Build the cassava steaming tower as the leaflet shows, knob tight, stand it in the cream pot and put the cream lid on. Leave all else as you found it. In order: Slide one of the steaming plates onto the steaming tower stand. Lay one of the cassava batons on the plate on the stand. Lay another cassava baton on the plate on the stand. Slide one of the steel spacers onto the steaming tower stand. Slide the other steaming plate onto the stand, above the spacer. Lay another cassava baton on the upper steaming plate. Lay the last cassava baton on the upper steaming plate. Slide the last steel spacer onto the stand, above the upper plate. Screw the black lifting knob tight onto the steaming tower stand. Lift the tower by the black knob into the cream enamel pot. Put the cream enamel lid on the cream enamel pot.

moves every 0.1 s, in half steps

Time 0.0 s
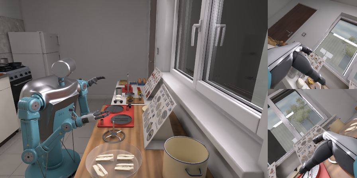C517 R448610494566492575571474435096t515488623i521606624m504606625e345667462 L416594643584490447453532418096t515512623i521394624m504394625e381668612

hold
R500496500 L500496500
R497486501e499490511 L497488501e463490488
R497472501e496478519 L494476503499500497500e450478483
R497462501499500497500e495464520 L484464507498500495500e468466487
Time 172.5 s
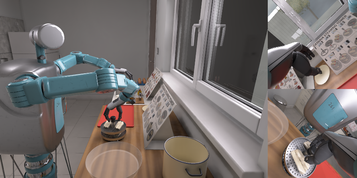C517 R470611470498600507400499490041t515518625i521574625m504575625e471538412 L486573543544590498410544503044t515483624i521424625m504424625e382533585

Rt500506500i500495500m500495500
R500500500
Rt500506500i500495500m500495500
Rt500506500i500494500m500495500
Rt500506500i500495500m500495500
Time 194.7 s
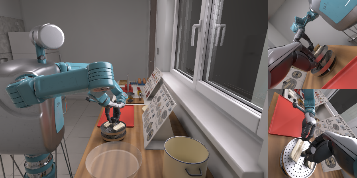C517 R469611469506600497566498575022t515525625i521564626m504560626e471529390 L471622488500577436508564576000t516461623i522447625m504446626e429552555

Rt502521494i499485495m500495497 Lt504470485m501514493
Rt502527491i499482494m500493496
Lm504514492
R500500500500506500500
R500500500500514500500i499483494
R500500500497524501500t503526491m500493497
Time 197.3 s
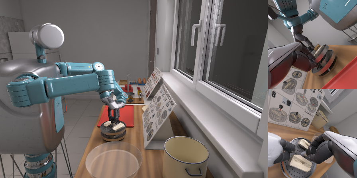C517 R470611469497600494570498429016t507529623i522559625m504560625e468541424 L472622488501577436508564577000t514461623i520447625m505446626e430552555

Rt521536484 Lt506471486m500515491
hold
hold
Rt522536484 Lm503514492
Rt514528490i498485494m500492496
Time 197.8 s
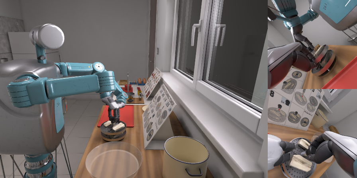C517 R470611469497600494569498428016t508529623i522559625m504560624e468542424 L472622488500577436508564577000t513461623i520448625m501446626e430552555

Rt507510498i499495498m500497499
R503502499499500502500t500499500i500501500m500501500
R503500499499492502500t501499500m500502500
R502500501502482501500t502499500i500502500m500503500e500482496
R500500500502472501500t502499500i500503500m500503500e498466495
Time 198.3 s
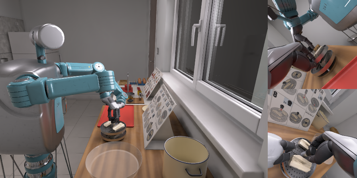C517 R470611469497600493573498432021t507525624i522561625m504561624e468541423 L471622488500577436508564577000t513461623i520448625m500446626e430552555

R499500502500466500500t503496500i500506500m500507500
R499500502500462500500t506491500i500514500m500512500
R498500499499462502500t506492501i500512501m500511501
R498498499499462502500t505496501
R497500501502462501500
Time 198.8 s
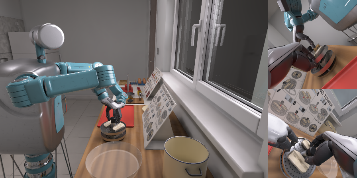C517 R470611469499600492590498457042t513517624i522574625m504574625e469536420 L471622488500577436508564577000t513461623i520447625m501446626e430552555

R498500499502462501500i499501500m500501500
R498500499500462500500m500501500
R500500500500470500500 Lm504515491
R500500500500480500500
R500500500500488500500
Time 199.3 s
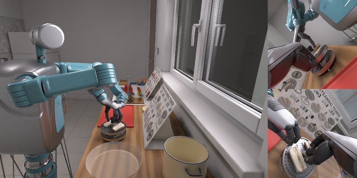C517 R470611469501600493599498488043t515517625i521576625m504576625e470534415 L471622488500577436508564577000t515461623i520447625m507447626e430552555

Lm498516490
R498500499500498500500
hold
R500500500
hold
hold
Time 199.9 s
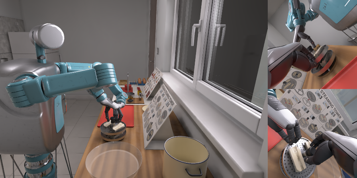C517 R470611469501600493600498491043t515517625i521576625m504576625e470533414 L471622488500577436508564577000t514461623i520447625m505447626e429552555

hold
Rt500506500i500495500m500495500
hold
Rt500506500i500495500m500495500
Rt500505500i500495500m500495500
Rt500505500i500495500m500495500
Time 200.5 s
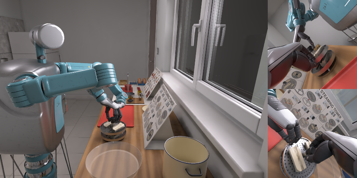C517 R470611469501600493600498491031t515524625i521570625m504570625e470534414 L471622488500577436508564577000t514461623i520447625m505447626e429552555

Rt500500499i500495500m500495500
Ri500495500m500495500
Rt500499500i500495500m500495500 Lt507471486
Ri500495500m500495500
Ri500495500m500495500
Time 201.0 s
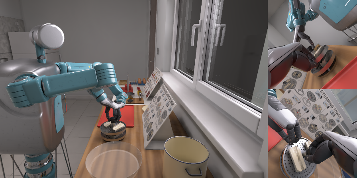C517 R470611469501600493600498491023t515523625i521562626m504561626e470534414 L471622488500577436508564577000t515461623i520447625m505447626e430552555

Ri500499500m500495500
Rt500503500i500498500m500499500
Rt501516497i500491497m500496498
Rt502526492i499484494m500493496
R500500500500502500500t502526491i499483493m501492495
R500500500500508500500t502526491i499482493m501491496
R500500500500518500500t502525492
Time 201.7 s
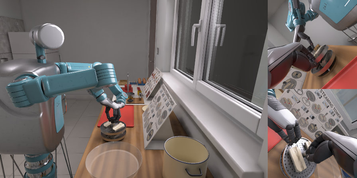C517 R470611469501600493599498488017t515527624i521560625m504559625e470534415 L471622488500577436508564577000t515461623i520447625m505447626e430552555

R500500500500526500500
R501500498499532502500
R501500498501534503500
R501500498502534501500t506527491i498483493m500490496
R499500497500536500500t508531489i498481492m500489496
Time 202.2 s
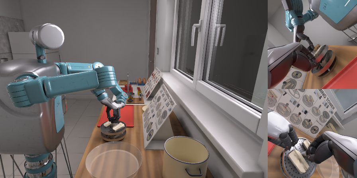C517 R470611469500600493592498462017t510527624i522558625m504559625e469537419 L471622488500577436508564577000t515461623i520447625m505447626e430552555

R499498497499536502500t510534487i498479491m500488495
R501500498499536502500t512535486i498479490
R501500498499536502500t513536486
R500500500501536503500t515536486i497481491
R501500498501532503500t518536486 Lt508471486m500517489
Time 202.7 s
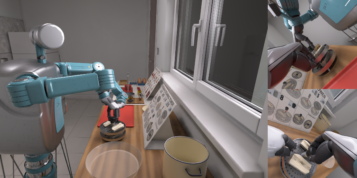C517 R470611469498600493576497435015t505527623i521556624m503558625e468541423 L472622488500577436508564577000t514461623i520448625m505446626e430552555

R502500497501524503500t520537485i499482492
R501500498501516503500
Lt509471486i500518491m501516490
Rt520535485i493481491
Rt520535485i492480490
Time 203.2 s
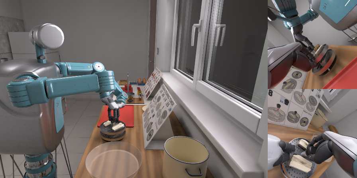C517 R469611469497600494568497427012t507529623i527555624m503557625e468542424 L472622488500577436508564577000t514461623i519448625m505446626e430552555

Lt509471486i500519490m500517489
Rt512519495i495489495m501494497
R503502499501500503500t500501500i501498500m501500500
R503502499501496503500t501500500i502500500m500501500 Li499517492
R504500500501488503500t502500500i502501500m500502500
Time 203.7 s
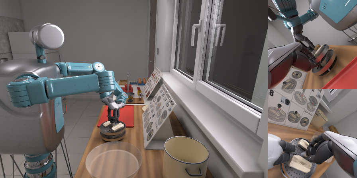C517 R469611469497600493569497428017t505525624i526556625m503558625e468542424 L471622488500577436508564577000t515461623i521448625m505446626e430552555

R503498502502480501500t502500500i502502500m500502500e500478496
R502498501500470500500t502500500i502504500m500504500
R499500502500466500500t506495500i500513500m500512500e501476489
R500500500499464502500t508489500i498516500m501518500
R500500500499468502500t508490500i496514500m501513500
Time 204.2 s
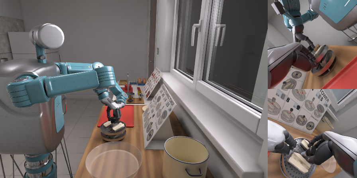C517 R470611469498600493586498449034t511520624i527568625m503570625e468537422 L471622488500577436508564577000t515461623i520447625m505446626e430552555

R499498502500476500500t504496501i497508501
R499500502502486501500t501502501i496503501
R500500500502492501500
R499500497500496500500t500502500
Ri499500500
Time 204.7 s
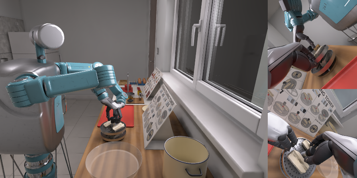C517 R470611469499600493592498460043t515517625i522575626m504576625e469536419 L471622488500577436508564577000t515461623i520447625m505446626e430552555

R500500500
hold
hold
Rt500503500i500496500m500498501 Lt506477490i499514493m500513492
Rt500505500i500494500m500496501 L500498500497502501500t502492498i500505498m500505498
Rt500505500i500494500m500495501 L500498500497500501500t500501500i501500500m499499500
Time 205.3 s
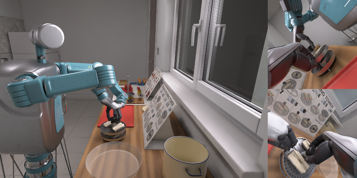C517 R470611469499600493592498460037t515521625i521571626m504574626e469536419 L471622488500577436509564576001t515463624i520447625m507446626e430552554

Rt500505500i500494500m500494500 L500494500t500501500i501498500
Rt500505500i500494500m500494500 L500478500500498500500t500501500i500498500m499498500
Rt500505500i500494500m500494500 L501462503500498500500t501500499i500498499m500498499
Rt500500499i500493500m500494500 L506456510502490501500t500504499i500494500m500493500
Rt500499500i500493500m500494500 L511460520504480505500t500510500i500488501m500488500
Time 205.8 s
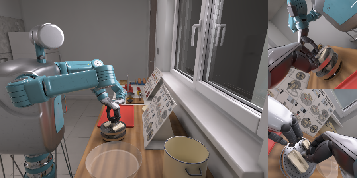C517 R470611469499600493592498460025t515524625i521563626m504565626e469536420 L472615489502577436506564577007t515465624i520444624m506442625e428547558

Ri500493500m500494500 L515472529506470506500t500515501i500484501m499486500
Ri500498499m500494499 L520482534506466506500i501486501m499487500
Rm500494499 L521486535506464506500i501492500
R499498502m500494500 L521488535506464506500
R499488502t500508499i499495499m500499500 L521488535507464504500e468478528
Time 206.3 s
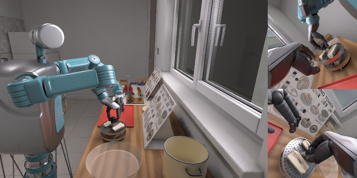C517 R470611469499600492592498460021t515522625i522560625m504558626e469536419 L478610499518581444475559577039t515480624i521426625m505426626e419540567

R497476501t501520495i499488496m500496497 L524486534507464504500
R500460500t503530490i498481492m501491494 L524486534506462506500
R504440498t503533488i498478490m501489493 L521486535506462506500
R512420491500498500500t503531488e498448471 L520486534508464507500
R521412484500494500500t502530489i501478491e497442461 L522486533509464505500
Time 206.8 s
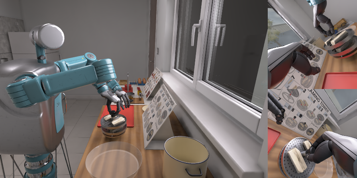C517 R471598468499600493592498461017t517527624i516559625m504558625e469529416 L485607509530586458448552568040t515480625i521426625m505425626e411537574

R527410476500494500500e497448452 L523486532507464504500
R528412475500494500500t500530489e496452447 L522488533506464506500
R529414473500492500500e491450447 L521488532506464506500
R531414474500492500500e479434451 L520488530507466504500
R531414474500494500500e477438452 L516492525505474503500
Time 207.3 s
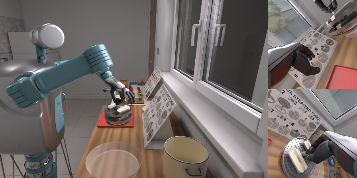C517 R479576461499600493595498468017t516526624i517560625m504558625e466515403 L491604517537589474426545550040t515480625i521426625m505425626e402544580

R530412476500494500500t499530489e480454454 L511494518503484502500
R529412473500492500500e483466458 L506496510502492501500
R529414473500492500500e483470458 L502498505502496501500
R529414473500492500500e481470461 L501498503
R532414472500492500500e470458464 L500498500500498500500
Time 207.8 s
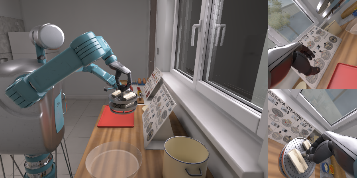C517 R486557454499600492596499474017t515527624i517560625m504559625e462506391 L492603519537590477423543547040t515480625i521426625m505425626e400547581

R538418469501492498500e471462463
R542426462501490498500e479480460
R551440455500488500500t499529489e489496455
R559452449500486500500e494506453
R564466444500486500500e497514452 L500500500
